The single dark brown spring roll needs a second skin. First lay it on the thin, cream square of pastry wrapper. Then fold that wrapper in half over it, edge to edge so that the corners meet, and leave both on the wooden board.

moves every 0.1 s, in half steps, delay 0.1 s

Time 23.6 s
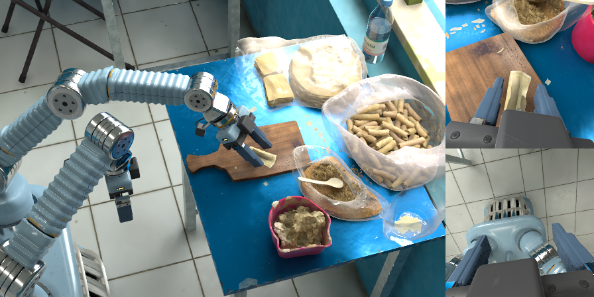C555 R446848460500600500528500404094e399828408 L526876508565571473461500408048e409848533

L501504506500500500494
L502504507
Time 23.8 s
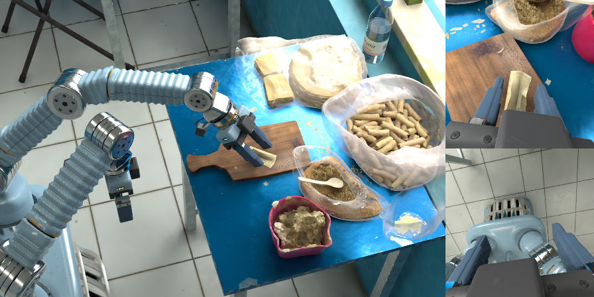C555 R446848460500600500528500404094e399828408 L526876508565571473461500408048e409848533

L501500506500500500494
L500498507
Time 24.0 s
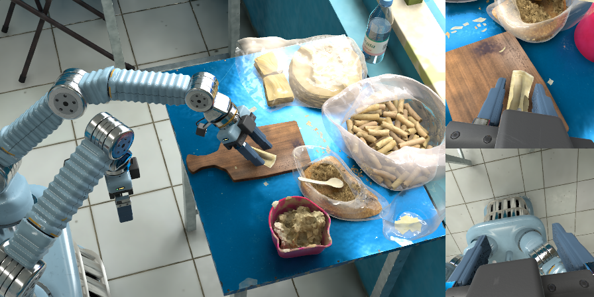C555 R446848460500600500528500404094e399828408 L527877509565571473461500408036e410849534

L500498507
hold
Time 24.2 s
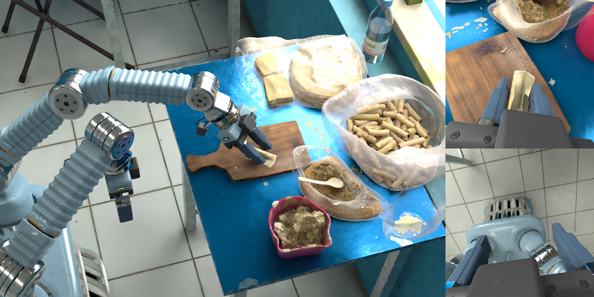C555 R446848460500600500528500404094e399828408 L527877510565571473461500408036e410849534

L499496502
hold
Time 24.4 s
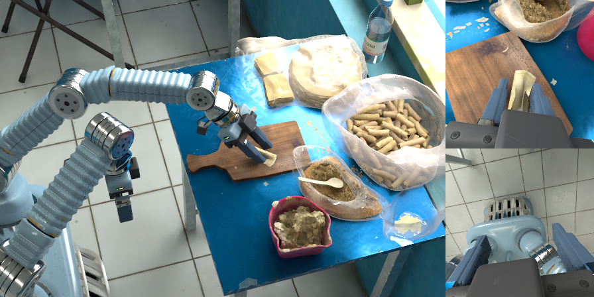C555 R446848460500600500528500404094e399828408 L527878510565571473461500408036e410849534

L497496500501500498494
hold
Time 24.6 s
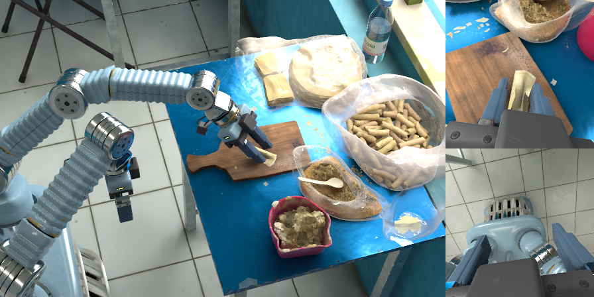C555 R446848460500600500528500404094e399828408 L527877510565571473461500408035e410849534

hold
hold
